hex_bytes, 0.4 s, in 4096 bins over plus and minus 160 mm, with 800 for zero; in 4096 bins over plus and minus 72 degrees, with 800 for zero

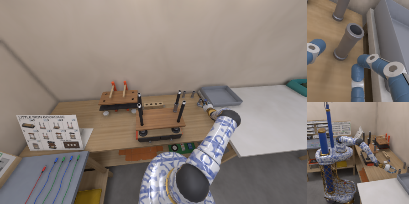R 517 763 714, 11 42 90, 99 1 -13, 33, tips 0 -56 147, 7 4 147, -7 4 147. Base. Head -6 46. Camera 1609, 0 72 70, 100 0 0

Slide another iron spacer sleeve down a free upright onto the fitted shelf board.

7F780F870800800800C6A800800800800800800800800800800800800800800
